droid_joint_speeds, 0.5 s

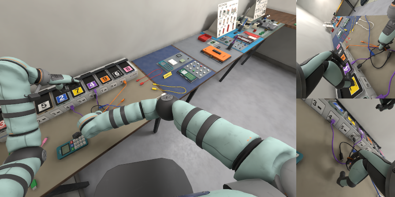R joints 78 -5 -84 74 58 -96 123, 418 193 774, 0 0 -100, 99 15 0, 15, tips 14 21 90, 14 61 91, 5 37 62. L joints 38 29 13 103 97 -128 3, 535 294 925, 15 10 -98, -56 83 0, 12, tips 14 -22 90, 14 -57 92, 5 -36 62. Torso joints 217. Base. Head -9 46. Camera 154 -10 1329, 57 -10 -82, -15 -99 3

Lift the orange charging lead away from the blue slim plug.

[0.15, 0.01, -0.06, -0.05, 0.12, 0.11, -0.01, 0.85, 0.000, 0.000, 0.000, 0.000, -0.005, -0.001, -0.002, 0.000, 0.000, 0.00, 0.00, 0.00, 0.00, 0.00, 0.00, 0.00, 0.85, 0.000, 0.000, 0.000, 0.000, 0.000, 0.000, 0.000, 0.000, 0.000, -0.001, 0.000, 0.000, 0.000, 0.00, 0.00]
